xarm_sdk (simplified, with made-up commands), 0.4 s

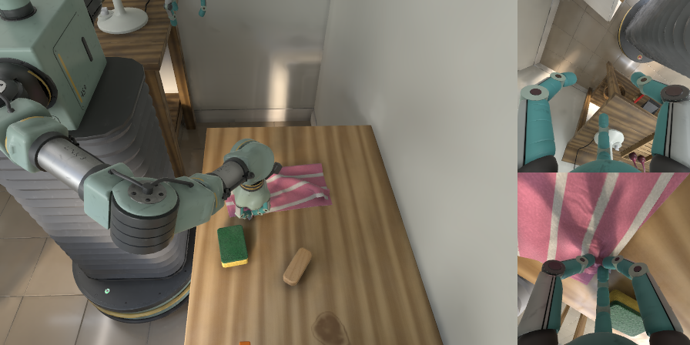R 491 -208 815, -3 10 -99, 24 -97 -10, 11, tips 0 -24 147, 9 1 146, -6 2 146. L 298 322 1095, 0 0 -100, -42 -91 0, 89, tips 0 53 147, 45 -26 147, -46 -27 147. Camera 503 -720 1602, 1 63 -77, 100 -2 0
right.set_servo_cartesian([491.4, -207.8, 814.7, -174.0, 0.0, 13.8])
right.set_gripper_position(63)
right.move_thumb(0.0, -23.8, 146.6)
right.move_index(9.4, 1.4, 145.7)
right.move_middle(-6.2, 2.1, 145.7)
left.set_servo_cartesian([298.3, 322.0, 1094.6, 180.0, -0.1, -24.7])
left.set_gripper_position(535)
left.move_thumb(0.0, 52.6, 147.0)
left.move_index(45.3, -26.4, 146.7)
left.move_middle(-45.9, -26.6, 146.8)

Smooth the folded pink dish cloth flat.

right.set_servo_cartesian([489.5, -198.0, 859.5, -174.0, 0.2, 10.7])
right.set_gripper_position(0)
right.move_thumb(0.0, -23.7, 146.6)
right.move_index(3.4, 2.3, 144.2)
right.move_middle(-3.2, 2.1, 143.7)
left.set_servo_cartesian([298.6, 322.1, 1094.6, 180.0, -0.1, -24.7])
left.set_gripper_position(536)
left.move_index(45.3, -26.6, 146.7)
left.move_middle(-46.4, -26.1, 146.5)
